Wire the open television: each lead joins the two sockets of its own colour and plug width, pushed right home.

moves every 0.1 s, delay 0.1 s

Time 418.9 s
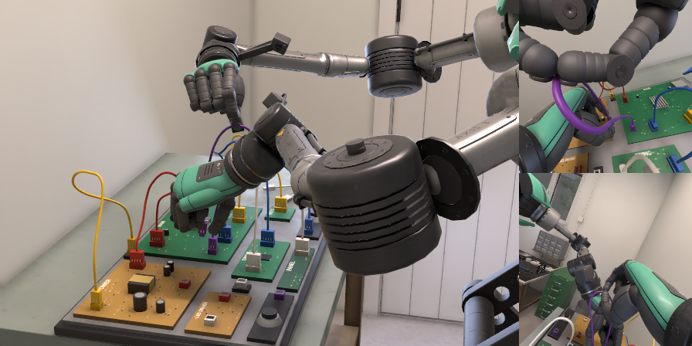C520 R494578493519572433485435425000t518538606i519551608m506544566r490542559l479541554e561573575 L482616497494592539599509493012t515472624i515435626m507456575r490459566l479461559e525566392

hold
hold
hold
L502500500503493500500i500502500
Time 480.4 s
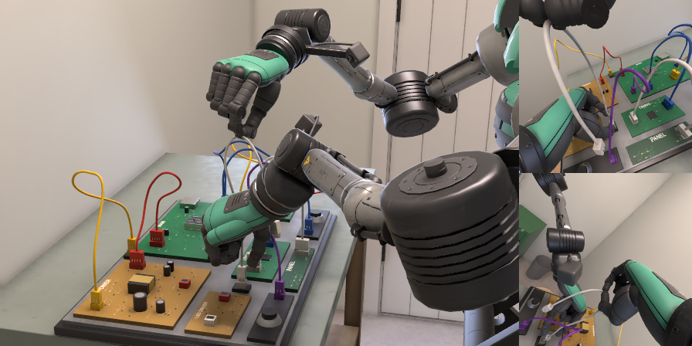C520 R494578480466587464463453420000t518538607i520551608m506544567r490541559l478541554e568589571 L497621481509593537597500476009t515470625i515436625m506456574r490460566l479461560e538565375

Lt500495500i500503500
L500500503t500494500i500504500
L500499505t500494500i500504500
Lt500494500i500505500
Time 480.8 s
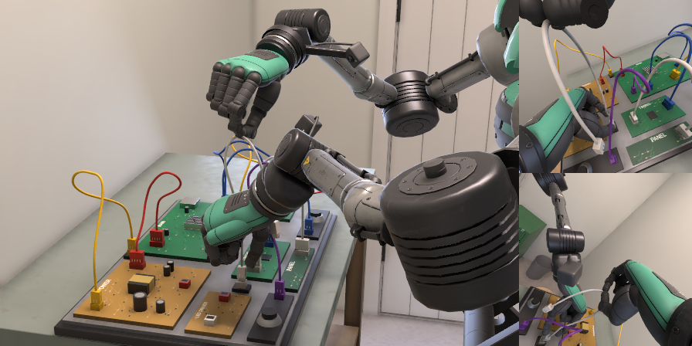C520 R494578480466587465463453420000t518538607i520551608m506544567r490541559l478541554e568589571 L497621482509593536597500476003t515466625i515439625m506456574r490460566l479461560e538565376

L500500501t500495500i501505500
Lt500494500i501505500
L501502500t500494500i501505500
L500505499t500493500i500505500
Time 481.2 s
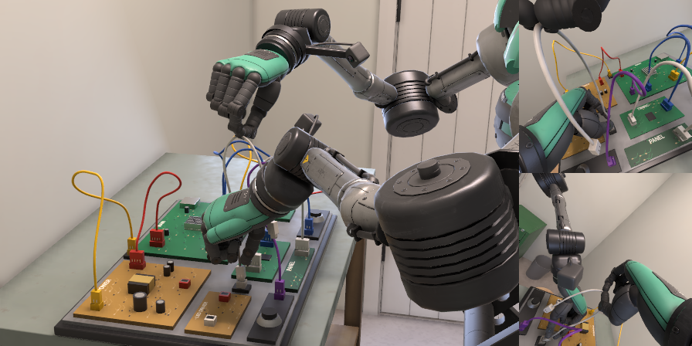C520 R494578480466587465463453420000t518538607i520551608m506544567r490541559l478541554e568589571 L497621482509593536597500476000t515460625i516444626m506456574r490460566l479461560e537565376

L500509498i501506499
L501511496t500494498
L502514496t501481493i504522492m500500498r500500498l500500498
L503519495t502470486i506535484m500500497r500500497l501500497
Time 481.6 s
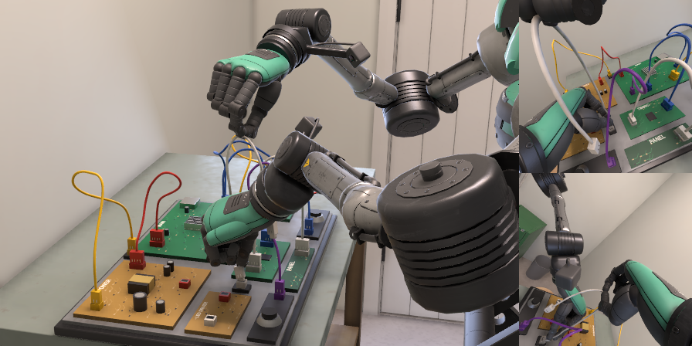C520 R495578480466587464463453420000t518538607i520551608m506544567r490541559l478541554e568589571 L496622482508592537597501476000t518456625i516442627m506456574r490460566l479461560e538566376

L503521495t500466482i508540479m500500497
Lt498468483m500500497r500500497l501499497
Li508538479m500500497r500500497
Lm500500497l501500498
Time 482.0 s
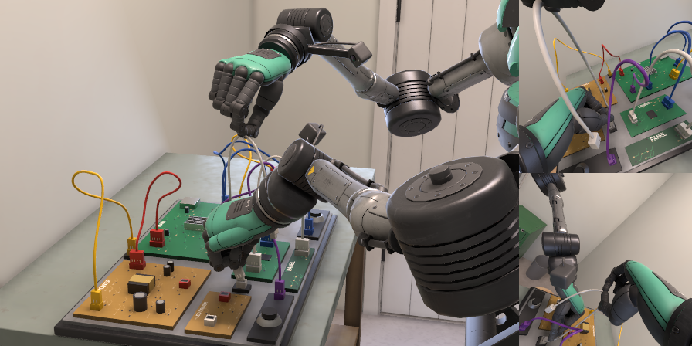C520 R495578480466587464463453420000t518538607i520551608m506544567r490541559l478541554e568589571 L497623481507592538597503475000t523451624i516445627m506456570r490460562l479460556e539566375

L502519498m500500497r500500497l500500498
hold
L503520499m500500497r500499497l500500498
L503521500
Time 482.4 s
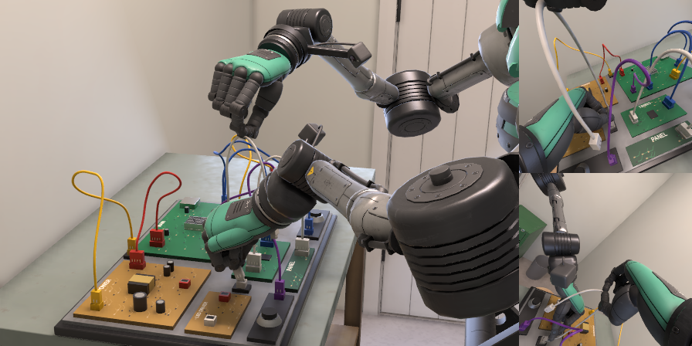C520 R495578479466587465463453420000t518538607i520551608m506544567r490541559l478541554e568589571 L497623481507592539597503475000t523451624i516445627m506456567r490460559l479460554e539566375

L503522499m500500497r500499498l500499498
L502522498
L502522497
L503522498m500499498r499499499l500499499
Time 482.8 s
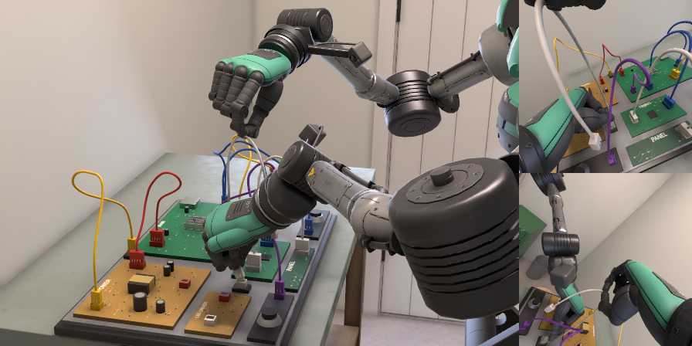C520 R495578479466587465463453420000t518538607i520551608m506544567r490541559l478541554e568589571 L497623481507592539597503475000t524451624i516445626m506456564r490459557l478459552e539566375

hold
hold
L503518500t496471485i508536481r500499499
L503514500t496474487i507533483
L503510501t495476488i506531485
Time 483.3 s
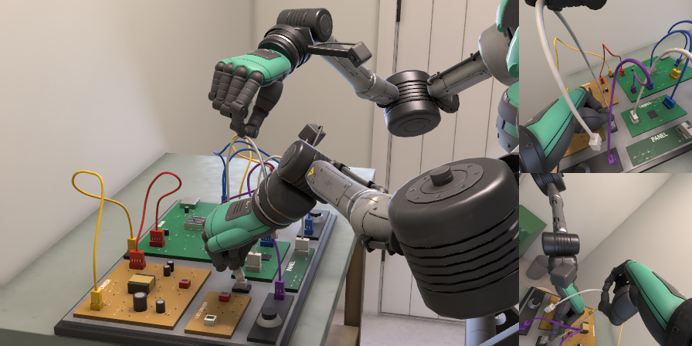C520 R495578479466587465463453420000t518538607i520551608m506544567r490541559l478541554e568589571 L497623481507592538597503476000t524451624i516445626m506455562r490457556l478458551e539566375

L503505501t495478489i506530486
L502501502t495479490i506529487
L502498502i505528488
L502498502t494480491i505527488
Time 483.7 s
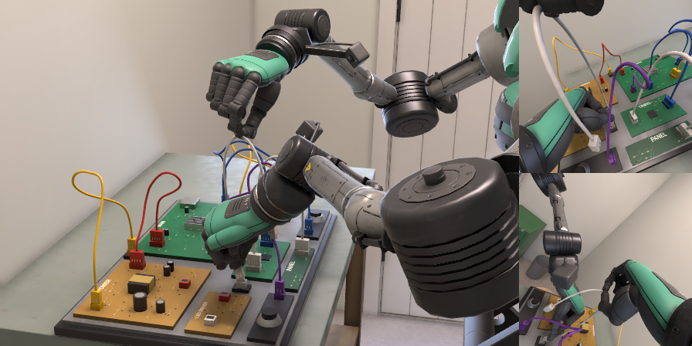C520 R494578480466587465463453420000t518538607i520551608m506544567r490541559l478541554e567589571 L497623482509593537597501476000t523451624i516446626m506455562r490457556l478458551e538566375

hold
Lt494482492i504523490
Lt494480491i505524489
hold
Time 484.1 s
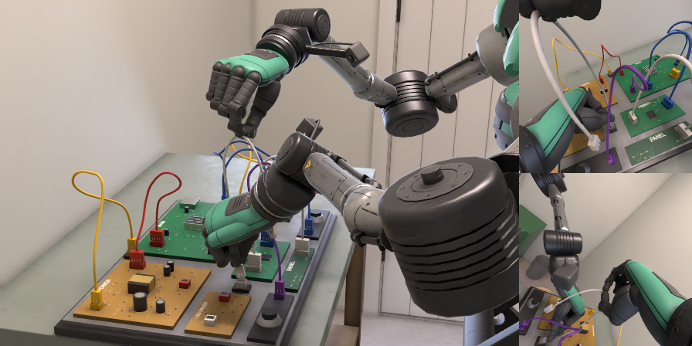C520 R494578480466587465463453420000t518538607i520551608m506544567r490541559l478541554e567589571 L497622482509593536597501476000t523452624i516446626m506455562r490457556l478458551e538566375

R502500500 L502500499
R504501499 L504501497e502495496
R504501499 L505501496
R504501499 L505502496
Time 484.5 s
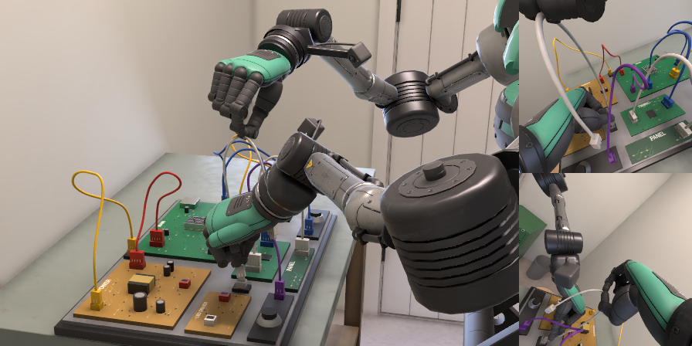C520 R495578479466587464463453420000t518538607i520551608m506544567r490541559l478541554e568589571 L498622481508593537597501476000t523452624i516446626m506455562r490457556l478458551e539565375

R504501499 L504504497i505525489
R504501499 L503505498t494482492i504524490
Lt493488495i503519493m500500501
Lt492495498i502512496m500500503r500500502l501500501
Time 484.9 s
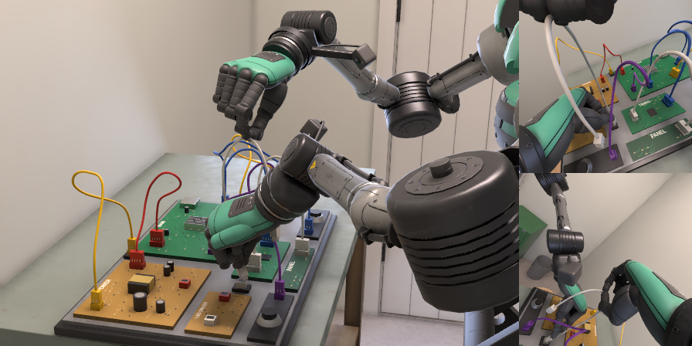C520 R497579479466587465463453420000t518538607i520551608m506544567r490541559l478541554e569589571 L498622480508593537597501476000t524451624i516446626m506455562r490457556l478458551e540564374

Lt492495498m500501504r500501503l501501503
Lm500501504r500501504
Lm500501503r500501503l500501503
Lm500500503
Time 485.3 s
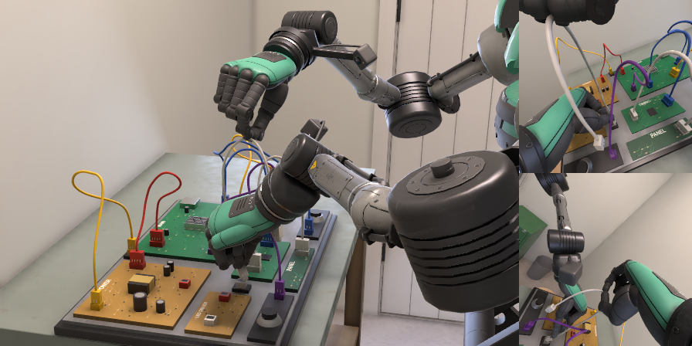C520 R497579479466587465463453420000t518538607i520551608m506544567r490541559l478541554e569589571 L498622480508593537597501476000t523451624i516445626m506456567r490459560l479460554e540564374

Lr500500501
Lr500500501
R500499500 Lt493497499i502510497m500500501l501500501
L501503501t492507501i500501499m500500503r500500502l501501502
R499498500 L501502500t491519501i499490499m500500505r500502503l501502503
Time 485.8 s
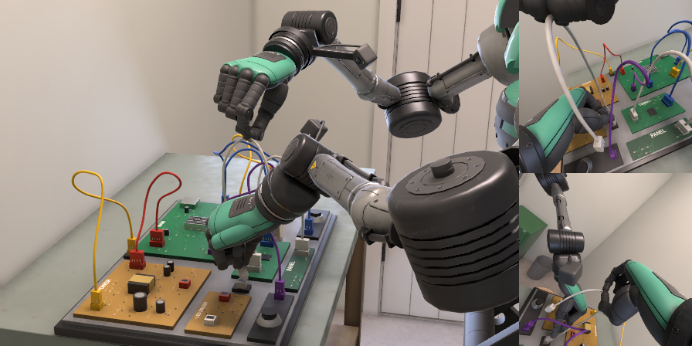C520 R497578479466587465463453420000t518538607i520551608m506544567r490541559l478541554e569589571 L498622480508593537597501476000t523452624i516445626m506456569r490459561l479460555e539564374

R498497501 L500501500t492522500i499486499r500501505
R498496500 L499499499i499487498r500501503l500500502
R498496498 L498497498
R498495497 L497497496i500498500
